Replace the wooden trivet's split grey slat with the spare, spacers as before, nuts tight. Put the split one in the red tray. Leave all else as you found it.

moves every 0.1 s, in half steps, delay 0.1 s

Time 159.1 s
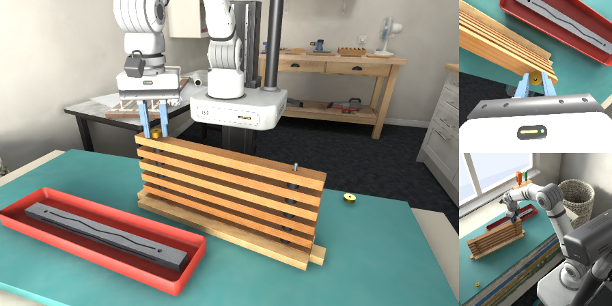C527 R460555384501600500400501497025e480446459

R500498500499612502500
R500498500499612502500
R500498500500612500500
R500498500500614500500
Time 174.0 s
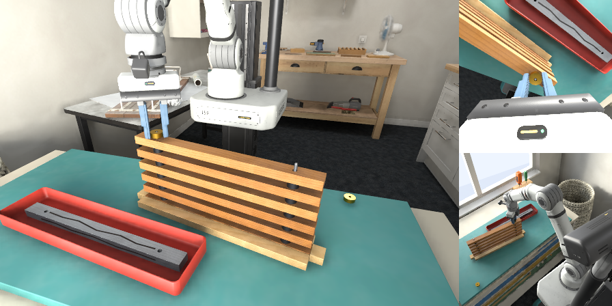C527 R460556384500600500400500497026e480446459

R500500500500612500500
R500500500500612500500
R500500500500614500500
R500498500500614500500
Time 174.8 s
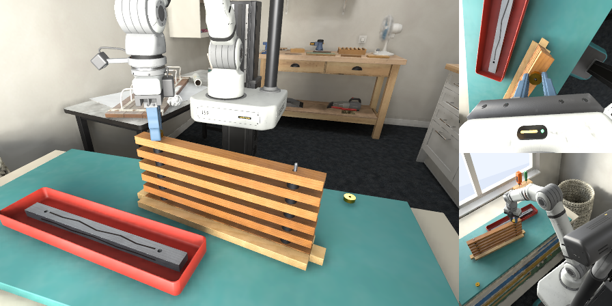C527 R460556384500600500495500600026e480446459

R502498501499614502500
R502498501499616502500
R500498500498616499500
R499500502498608499500
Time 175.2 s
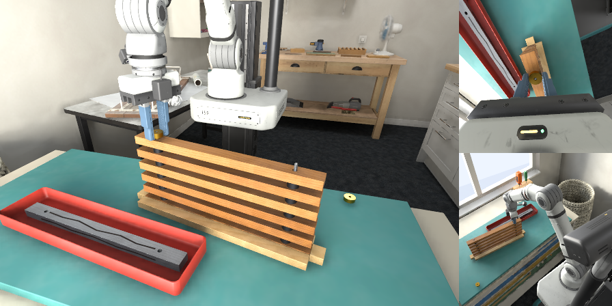C527 R460556384500600500571500570027e480446459

R499500502500568500500
R500500500500528500500
hold
hold
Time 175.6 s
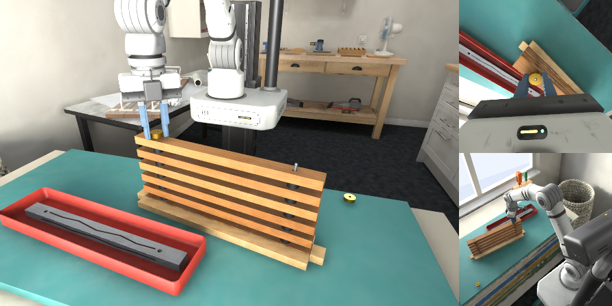C527 R460556384500600500593500537027e480446459

R500500500500502500519
hold
hold
hold
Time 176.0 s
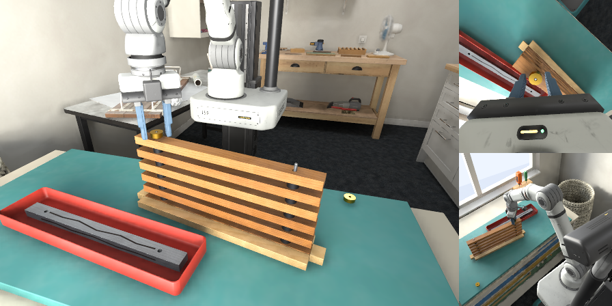C527 R460556384500600500593500536044e480446459

R502498501500492500500
R502498501500454500500
R500500500500412500500
R500500500500392500500
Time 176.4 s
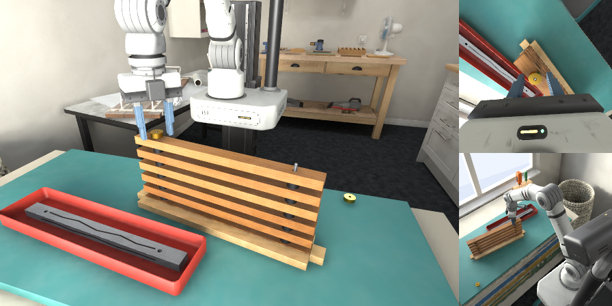C527 R460556384500600500582500557046e480446459

R500500500500388500500
R500500500500388500500
R500500500500388500500
R500500500500386500500
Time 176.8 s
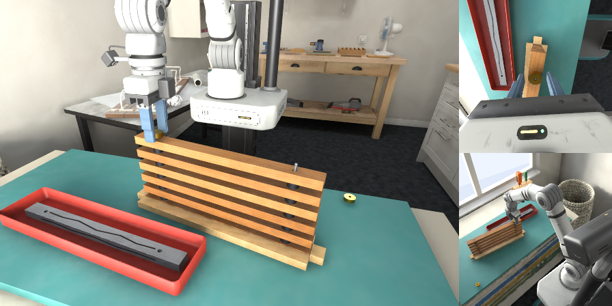C527 R460556384500600500504500600046e480446459

R499498502500386500500
R499498502500388500500
R500498500502396501500
R500486500502434501500
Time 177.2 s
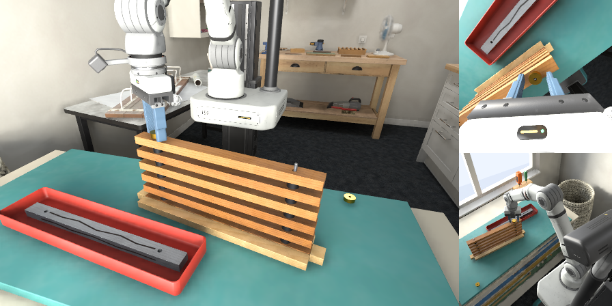C527 R459556384500600500436500577046e480446459

R503470499500472500500
R513458501500482500500
R529458501500472500500
R557484502500466500500
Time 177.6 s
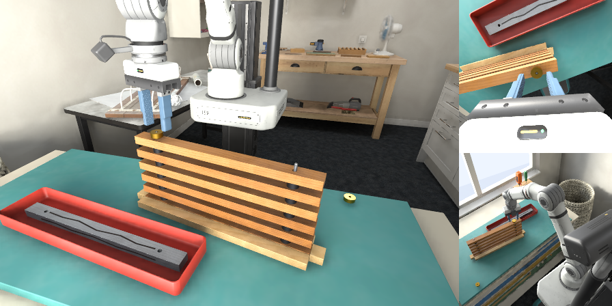C527 R463548384500600500416500554046e482443462

R581514502500464500500
R593534500500462500500
R596538500500462500500
R597540502501462498500
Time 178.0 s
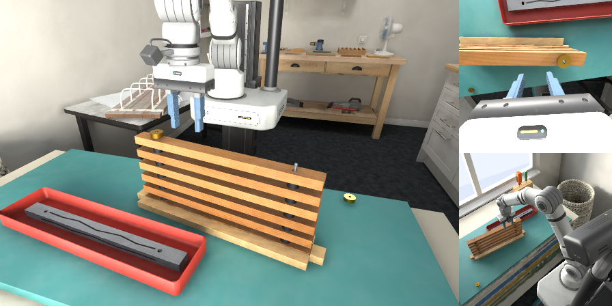C527 R479552384500600500405500532046e487443462

R597540502501462498500
R598540501500462500500
R598538501500462500500
R597538502500462500500
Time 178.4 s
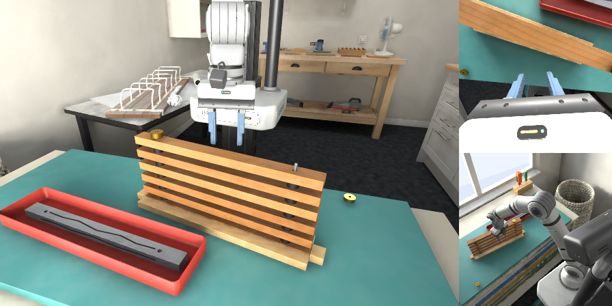C527 R502562385499600500400499500046e498445458

R597540502499462497500
R598540501499462497500
R597540502500462500500
R597538502500462500500
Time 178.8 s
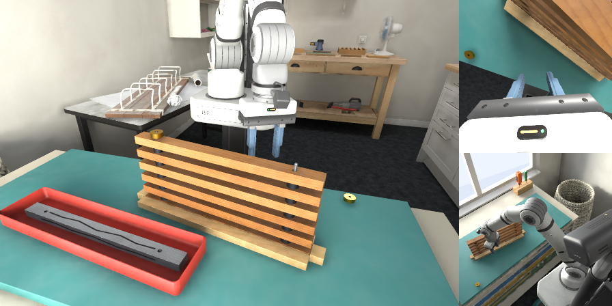C527 R520570386500600500403500476046e506448454

R596538500500462500500
R596538500501462498500
R598540501499462497500
R597540502498462499500
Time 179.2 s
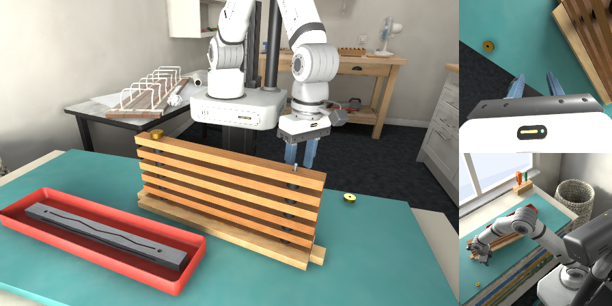C527 R544579386500600500416500446046e520456449

R597538502500462500500
R598538501500462500500
R595538501501464498500
R583534501499468497500
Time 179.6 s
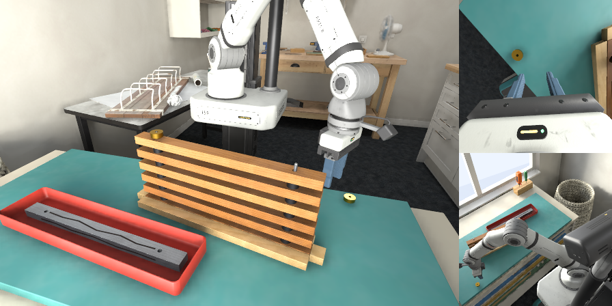C527 R562587387499600500432500427046e530463447

R567528501498474499500
R537514501500486500500
R513504501
R500500500
